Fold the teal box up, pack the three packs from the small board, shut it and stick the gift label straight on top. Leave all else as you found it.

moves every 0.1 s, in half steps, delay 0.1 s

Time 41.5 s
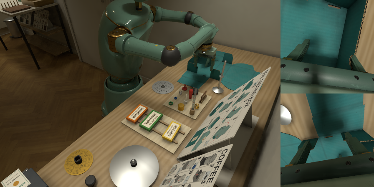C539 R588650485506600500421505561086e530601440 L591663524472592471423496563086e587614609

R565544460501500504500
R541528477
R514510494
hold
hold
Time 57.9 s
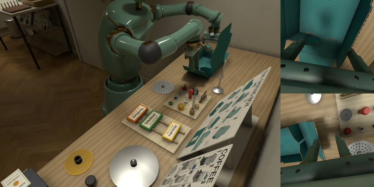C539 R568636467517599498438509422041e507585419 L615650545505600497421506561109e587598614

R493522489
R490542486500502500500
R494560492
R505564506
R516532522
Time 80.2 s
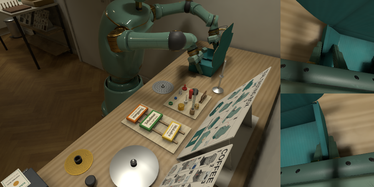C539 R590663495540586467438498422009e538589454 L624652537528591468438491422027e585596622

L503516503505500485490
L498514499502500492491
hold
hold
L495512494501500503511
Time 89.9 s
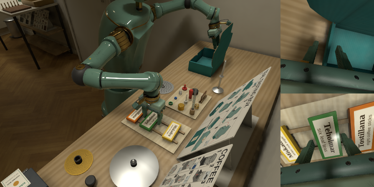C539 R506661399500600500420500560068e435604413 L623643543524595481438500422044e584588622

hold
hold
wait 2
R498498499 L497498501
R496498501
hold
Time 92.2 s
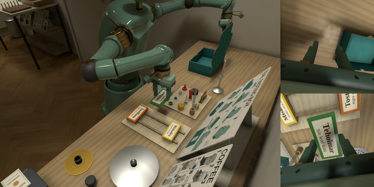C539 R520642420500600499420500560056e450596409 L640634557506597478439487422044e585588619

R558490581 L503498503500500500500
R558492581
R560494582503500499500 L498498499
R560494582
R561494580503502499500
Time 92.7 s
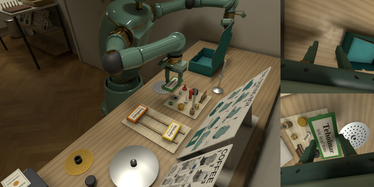C539 R536640442500600499420501560056e474587408 L643634558505598478439486422044e586588617

R561496580
R561498580
R561498580e592486542
R561498580
R561498580
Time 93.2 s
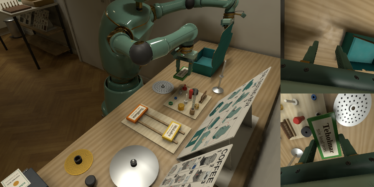C539 R552639461500600499421500561056e500582416 L642634558505598478439486422044e586588617

R561500580
R561500580503502499500
R563500581
R563502579
R563502579
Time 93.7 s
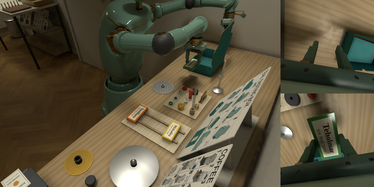C539 R570638485499600500421500562056e522581433 L642634558505598478439486422044e586588617

R563502579
R561504578
R561508578
R562514576499502497500
R561524572
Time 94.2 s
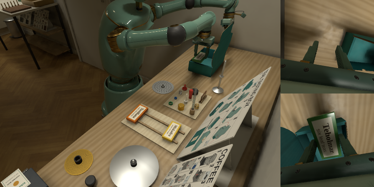C539 R588640507499600500421499562056e537583456 L642634558505598478439486422044e586588617

R544522552501502496500
R520512523
hold
R500498500
hold
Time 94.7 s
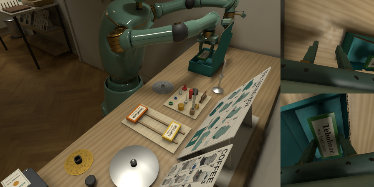C539 R597644518500600500422500563056e542586471 L642634558505598478439486422044e586588617

R503510505
R508530509500498500500
R509544511
R506550508500498500500
R503552505
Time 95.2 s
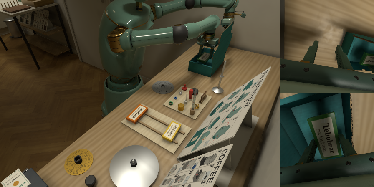C539 R599650519500600500422500562056e543590474 L643634558505598478439486422044e586588617

R502552501501498498500
R500544500
R497532501
R499516502
R498506499
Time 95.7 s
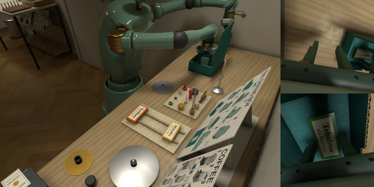C539 R599663520500600500421500561056e544598475 L643634558505598478439486422044e586588617

R498504499
hold
hold
R498504499500500500512
hold
hold
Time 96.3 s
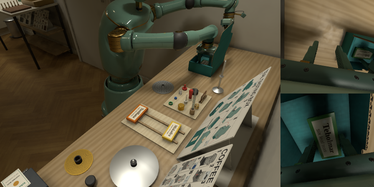C539 R599663520500600500421500561057e544598475 L642634558505598478439486422044e586588617

hold
R498476499
R499442497
R497418495
R495410494
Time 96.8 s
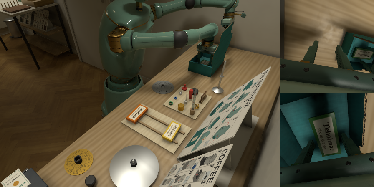C539 R599658519501600500421501561068e544595474 L643634558505598478439486422044e586588617

R481428479
R457460451
R441482429
R434488423499498502500e463492400
R432490424
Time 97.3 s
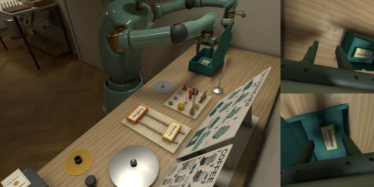C539 R593643512501600500421501561068e539584460 L643634558505598478439486422044e586588617

R434492424
R434492424
R432494424
R432496424
R431496426499498502500
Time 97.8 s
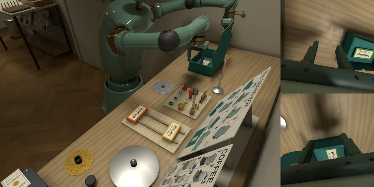C539 R573640489501600500420501560068e525582436 L642634558505598478439486422044e586588617

R431498426
R431498426
R431498426
R431498426
R429500427
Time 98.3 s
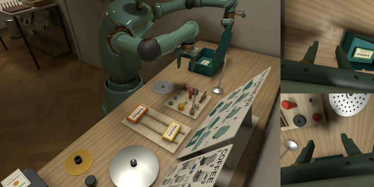C539 R554639469501600500420501559068e503582418 L642634558505598478439486422044e586588617

R429500427
R429500427
R429502427497498501500
R429502427
R429502427
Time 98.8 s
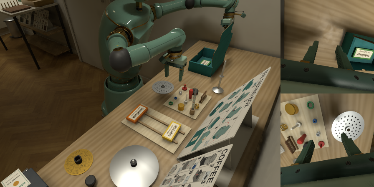C539 R535640449501600500419501559068e475586408 L642634558505598478439486422044e586588617

R428504429
R426504430
R426506430
R425508432
R423508433497498503500
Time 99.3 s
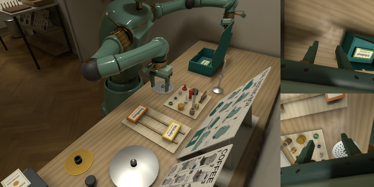C539 R515641430502600500419501559068e446597410 L642634558505598478439486422044e586588617

R422510435
R421516439e424542541
R417520444
R434518458
R466508481
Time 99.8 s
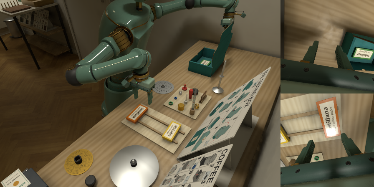C539 R494645413502600500418501558068e424608420 L642634558505598478439486422044e586588617

hold
R498500499499500502500
hold
R498510499
R495530503
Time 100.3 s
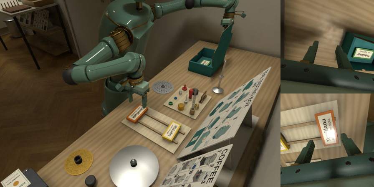C539 R490646411501600500418501558068e421609422 L642634558505598478439486422044e586588617

R493544502
R496548501e493516510
R497544501e493516508
R497536501e496514507
R497524501
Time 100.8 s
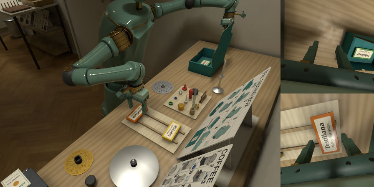C539 R489657411500600500418500558068e419612424 L642634558505598478439486422044e586588617

R500510500
hold
hold
hold
R497500501500500500480
hold
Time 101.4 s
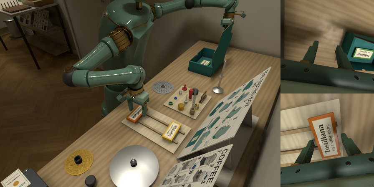C539 R489660411500600500418501558068e418613425 L642634558505598478439486422044e585588617

hold
R500498500
R500482500
R500452500500500500494
R516438509
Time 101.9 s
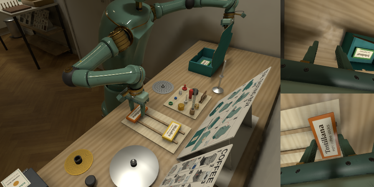C539 R489660411500600500418500558052e418612425 L642634558505598478439486422044e585588617

R548442528
R570452543500502500500e570476453
R577464554
R577474562
R575480568
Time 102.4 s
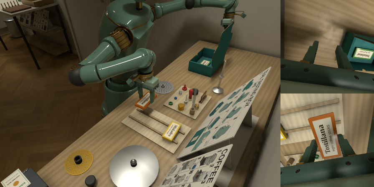C539 R502645419500600499419500559052e432605415 L643635558505598479439486422044e586588617

R574484570
R574488572
R573490574503502497500e597450487
R571490573e600450496
R571492573
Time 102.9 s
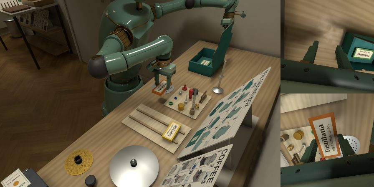C539 R523641438500600499419500559052e459590408 L642634558505598478439486422044e586588617

R571494575
R573494575
R571496575503502499500
R571496575
R571496575
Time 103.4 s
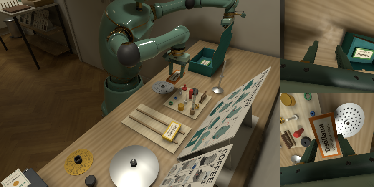C539 R541639456500600499420500559052e489581412 L642634558505598478439486422044e586588617

R570498577
R570500577e587492555
R570500577501502496500e581490561
R568500576e576500564
R568500576e572504569
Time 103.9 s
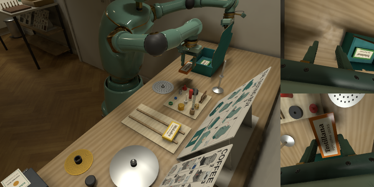C539 R562639479500600499420500561052e514578427 L643634558505598478439486422044e586588617

R569500574
R568500576501502498500
R568502576
R568504576
R568506576
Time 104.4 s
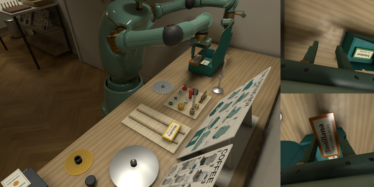C539 R581639500499600499421500561052e533579448 L642634558505598478439486422044e586588617

R566514576
R563524572501502498500
R548522553
R522510524
hold
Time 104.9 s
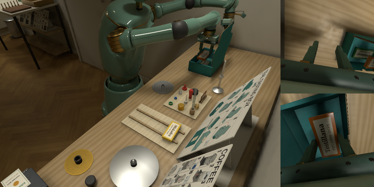C539 R598644519499600500422499562052e543585475 L643635558505598478439486422044e586588617

hold
hold
hold
hold
R501498498
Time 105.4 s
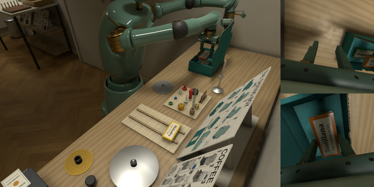C539 R599644520500600500422500562052e543585475 L643634558505598478439486422044e586588617

R501498498
hold
hold
R498524499
R498550499
R500560500
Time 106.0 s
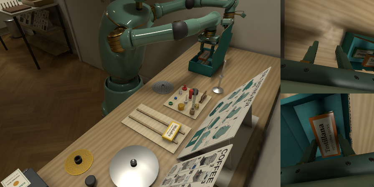C539 R599644519500600500422500562052e543586475 L642634558505598478439486422044e586588617

R499556502
R497542501501500498500
R498526499
R498512499
hold
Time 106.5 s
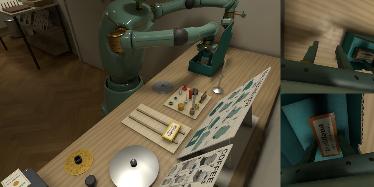C539 R599659519500600500422500562052e544594475 L642634558505598478439486422044e586588617

hold
hold
R498508499500500500511
hold
R500506500
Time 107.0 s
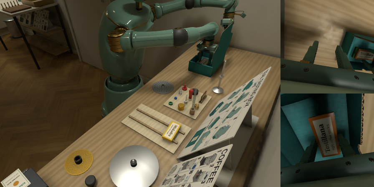C539 R599659519500600500422500562061e544594474 L642634558505598478439486422044e586588617

hold
R497490501
R498466499
R497440495
R494430494
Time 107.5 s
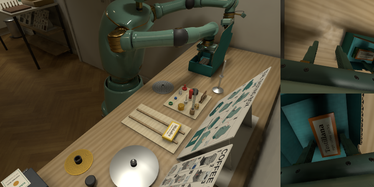C539 R599657519500600500422500562063e544593474 L643634558505598478439486422044e586588617

R488432492
R463454471
R433476445500498500500
R421486431
R420488428499498502500
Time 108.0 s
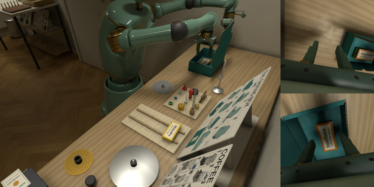C539 R591643512501600500421501562063e539582462 L643634558505598478439486422044e586588617

R422490427
R423492425
R426494422
R429494421499498502500e433504420
R429496419e426504424
